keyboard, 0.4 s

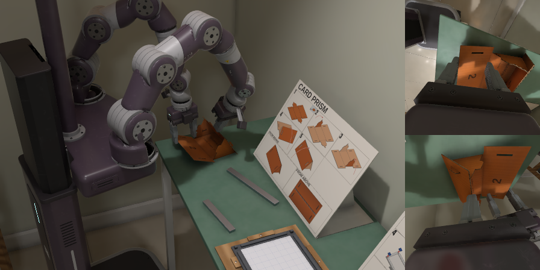R 49 965 1452, -33 89 30, -83 -12 -55, 0. L -69 1012 1464, 4 100 2, 87 -4 48, 61. Base. Camera 1058, 0 57 82, 100 1 0

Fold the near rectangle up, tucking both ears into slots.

L> d25 r26 w14 x1
